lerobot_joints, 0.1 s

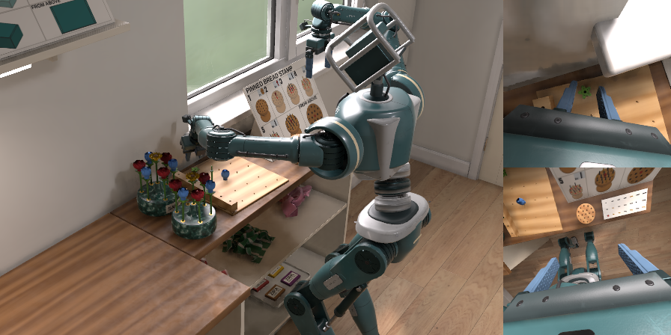R joints 134 43 -90 108 -49 107 -109, 331 -160 390, 0 0 -100, 0 -100 0, 110. L joints 91 34 -106 76 -92 45 -165, 640 157 73, 43 -26 -86, -50 -87 1, 37. Torso joints 358. Base. Camera -733 1637 1229, 52 -69 -51, -80 -61 1
{"right_j1.pos": 133.6, "right_j2.pos": 42.5, "right_j3.pos": -90.4, "right_j4.pos": 107.6, "right_j5.pos": -49.3, "right_j6.pos": 106.6, "right_j7.pos": -108.8, "right_grip.pos": 100, "left_j1.pos": 90.6, "left_j2.pos": 34.0, "left_j3.pos": -106.3, "left_j4.pos": 75.6, "left_j5.pos": -92.4, "left_j6.pos": 44.9, "left_j7.pos": -165.2, "left_grip.pos": 34, "t1.pos": 358.0, "forward.pos": 0.0, "left.pos": 0.0, "turn_left.pos": 0.0}

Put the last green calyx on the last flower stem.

{"right_j1.pos": 133.6, "right_j2.pos": 42.5, "right_j3.pos": -90.4, "right_j4.pos": 107.5, "right_j5.pos": -49.2, "right_j6.pos": 106.6, "right_j7.pos": -108.8, "right_grip.pos": 100, "left_j1.pos": 88.9, "left_j2.pos": 32.7, "left_j3.pos": -108.5, "left_j4.pos": 73.8, "left_j5.pos": -92.6, "left_j6.pos": 41.6, "left_j7.pos": -165.2, "left_grip.pos": 34, "t1.pos": 357.7, "forward.pos": -0.1, "left.pos": 0.1, "turn_left.pos": 0.0}
